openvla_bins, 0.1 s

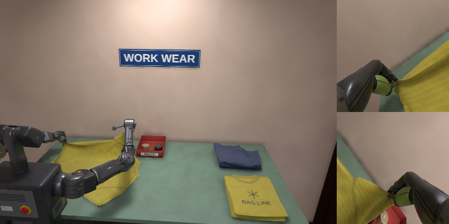R -287 135 1782, 5 66 75, -29 -71 65, 0, tips 15 38 125, 22 52 126, 3 50 126, -12 47 122, -28 49 110. L -786 225 1858, 5 67 74, -9 74 -66, 0, tips 15 -36 125, 21 -51 126, 1 -50 127, -13 -47 122, -27 -49 110. Base. Camera 994, 0 -93 -37

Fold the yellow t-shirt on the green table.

128 129 130 127 128 129 0 128 128 128 128 128 128 128 128 128 128 128 128 128 128 128 128 129 130 127 128 128 0 128 128 128 128 128 128 128 128 128 128 128 128 128 128 128 128 128 128
